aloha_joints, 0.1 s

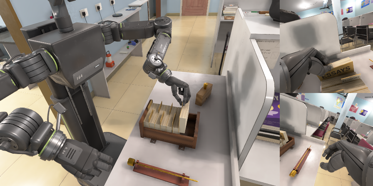R joints 104 87 -99 114 91 -46 34, 501 -328 211, 10 41 -91, 99 0 11, 16, tips 13 25 104, 20 54 105, 5 54 105, -8 34 56, -18 33 50. L joints 93 36 -104 115 27 -69 127, 576 47 146, 37 -39 -84, -90 -36 -23, 0, tips 13 -35 103, 20 -42 105, 5 -44 104, -8 -36 47, -18 -35 43. Torso joints 708. Base. Camera 736 -470 598, -46 66 -59, 85 52 -8
[1.618, 0.622, -1.822, 2.002, 0.463, -1.202, 2.220, 0.00, 0.013, -0.035, 0.103, 0.020, -0.042, 0.105, 0.005, -0.044, 0.104, -0.008, -0.036, 0.047, -0.018, -0.035, 0.043, 1.817, 1.524, -1.728, 1.992, 1.593, -0.795, 0.599, 0.20, 0.013, 0.025, 0.104, 0.020, 0.054, 0.105, 0.005, 0.054, 0.105, -0.008, 0.034, 0.056, -0.018, 0.033, 0.050, 0.708, 0.000, 0.000, 0.000]

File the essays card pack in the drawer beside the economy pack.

[1.615, 0.613, -1.830, 1.993, 0.466, -1.209, 2.207, 0.00, 0.020, -0.070, 0.080, 0.013, -0.020, 0.092, 0.003, -0.026, 0.092, -0.008, -0.036, 0.047, -0.018, -0.035, 0.043, 1.817, 1.525, -1.728, 1.992, 1.593, -0.795, 0.599, 0.20, 0.013, 0.025, 0.104, 0.020, 0.054, 0.105, 0.005, 0.053, 0.105, -0.008, 0.034, 0.056, -0.017, 0.033, 0.050, 0.708, 0.000, 0.000, 0.000]
